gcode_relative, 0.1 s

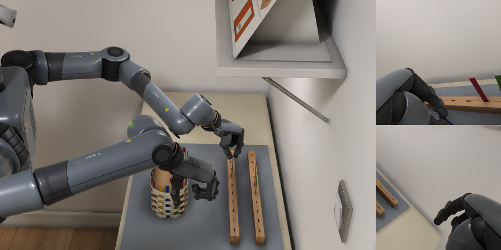R 517 -372 305, 0 0 -100, 100 0 0, 45, tips 17 5 123, 27 88 125, 6 44 74, -13 40 67. L 705 25 128, 8 -3 -100, -89 -45 -5, 0, tips 17 -37 123, 24 -55 125, 6 -44 75, -13 -40 67. Base. Camera 332 -1339 1134, 14 83 -54, 99 -17 0

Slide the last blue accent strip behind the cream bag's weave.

T1 G91 G1 X0.0 Y0.0 Z0.0 A0.0 B0.0 C0.0 S44.7
T2 G91 G1 X0.0 Y0.0 Z0.0 A0.0 B0.0 C0.0 S0.5
T2 M100 (thumb) -0.1 -1.3 0.0
T2 M100 (index) 0.0 1.4 0.0
